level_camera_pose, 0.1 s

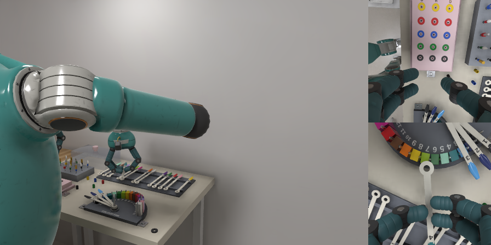R -201 400 930, 2 100 -1, -99 2 -10, 2, tips 0 -10 130, 12 9 131, -12 9 130. L -439 331 915, -1 100 1, 42 0 91, 29, tips 0 24 146, 12 -22 147, -12 -22 147. Base. Camera 474, 0 23 97, 100 -1 0
R450600482502600499401502490002t500500500i500500500m500500500 L390583479499600501542500591029t500500500i500500500m500500500 B500500500

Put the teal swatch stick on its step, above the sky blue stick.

R446600467501600498405500469000t500504498i500498499m500498499 Lt500501499
